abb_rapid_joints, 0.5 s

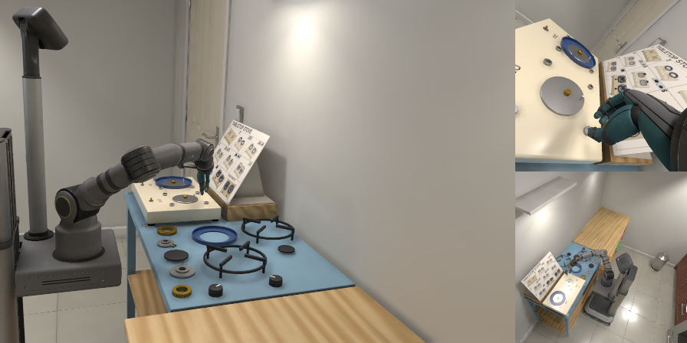R joints -130 -55 -89 99 -40 46 -23, 492 186 115, 3 8 -100, 44 89 9, 17, tips 13 25 104, 18 54 105, 3 54 105. Torso joints 488. Base. Camera 51 -1404 605, 37 90 -24, 93 -36 7
MoveAbsJ [-129.7,-55.3,-89.0,99.5,-40.0,45.7,-22.5], vmax, fine, tool0;
g_MoveTo 16.6;
Set_thumb [12.5,24.9,104.4];
Set_index [17.8,54.0,104.9];
Set_middle [3.4,54.3,105.4];
Set_torso [488.1];
Set_base [0.0,0.0,0.0];

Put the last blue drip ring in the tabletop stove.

MoveAbsJ [-132.7,-58.4,-99.9,87.3,-45.0,59.8,-29.4], vmax, fine, tool0;
g_MoveTo 17.4;
Set_thumb [12.2,24.6,104.7];
Set_index [17.8,54.5,105.0];
Set_middle [3.4,54.1,105.7];
